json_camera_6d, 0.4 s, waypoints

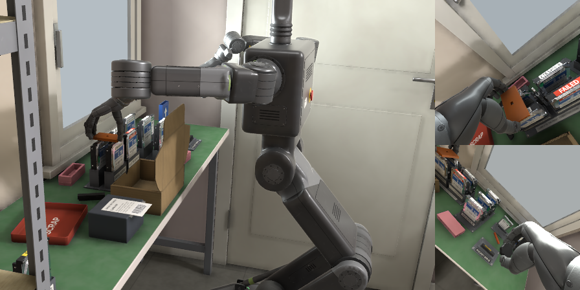R -51 -211 1983, -6 94 33, -100 -7 3, 26, tips 14 28 124, 21 68 125, 3 69 125, -13 64 122, -27 66 110. L -353 -30 1609, -5 94 33, 97 12 -20, 75, tips 15 -4 125, 21 -93 126, 4 -93 125, -12 -89 122, -27 -90 109. Base. Camera 1452, 5 -94 -33
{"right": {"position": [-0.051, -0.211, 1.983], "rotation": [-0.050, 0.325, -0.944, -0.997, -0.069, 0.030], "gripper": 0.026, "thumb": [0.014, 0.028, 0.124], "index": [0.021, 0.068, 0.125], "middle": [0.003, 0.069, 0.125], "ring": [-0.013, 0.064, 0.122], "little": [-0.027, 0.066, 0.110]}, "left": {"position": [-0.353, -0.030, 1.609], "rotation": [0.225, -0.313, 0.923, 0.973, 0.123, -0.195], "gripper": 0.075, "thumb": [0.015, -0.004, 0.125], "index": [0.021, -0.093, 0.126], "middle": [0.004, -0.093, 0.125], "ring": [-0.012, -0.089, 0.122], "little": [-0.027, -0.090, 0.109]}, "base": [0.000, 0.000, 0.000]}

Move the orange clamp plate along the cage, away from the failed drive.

{"right": {"position": [-0.052, -0.211, 1.983], "rotation": [-0.048, 0.327, -0.944, -0.997, -0.066, 0.028], "gripper": 0.011, "thumb": [0.016, 0.046, 0.118], "index": [0.021, 0.057, 0.122], "middle": [0.004, 0.063, 0.123], "ring": [-0.013, 0.065, 0.122], "little": [-0.027, 0.067, 0.110]}, "left": {"position": [-0.352, -0.029, 1.609], "rotation": [0.225, -0.312, 0.923, 0.973, 0.123, -0.195], "gripper": 0.077, "thumb": [0.015, -0.002, 0.125], "index": [0.021, -0.095, 0.126], "middle": [0.004, -0.095, 0.125], "ring": [-0.012, -0.090, 0.122], "little": [-0.027, -0.091, 0.109]}, "base": [0.000, 0.000, 0.000]}
